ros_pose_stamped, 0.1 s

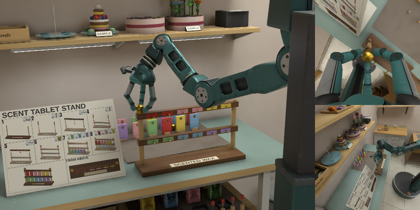R 492 417 256, 2 13 -99, 36 -93 -11, 32, tips 0 -24 152, 22 12 153, -20 12 152. Base. Camera -907 456 667, 96 -7 -28, -8 -100 -3
pose: {position: {x: 0.4916, y: 0.4173, z: 0.2556}, orientation: {x: -0.981, y: -0.183, z: -0.023, w: 0.062}}
gripper: {position: 0.0317}
thumb: {thumb_x: 0.0000, thumb_y: -0.0245, thumb_z: 0.1525}
index: {index_x: 0.0215, index_y: 0.0124, index_z: 0.1528}
middle: {middle_x: -0.0201, middle_y: 0.0116, middle_z: 0.1520}
base: {forward: 0.0000, left: 0.0000, turn_left: 0.000}

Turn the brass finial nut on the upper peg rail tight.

pose: {position: {x: 0.4921, y: 0.4175, z: 0.2554}, orientation: {x: -0.934, y: -0.351, z: -0.012, w: 0.065}}
gripper: {position: 0.0336}
thumb: {thumb_x: 0.0000, thumb_y: -0.0255, thumb_z: 0.1525}
index: {index_x: 0.0217, index_y: 0.0124, index_z: 0.1527}
middle: {middle_x: -0.0219, middle_y: 0.0125, middle_z: 0.1520}
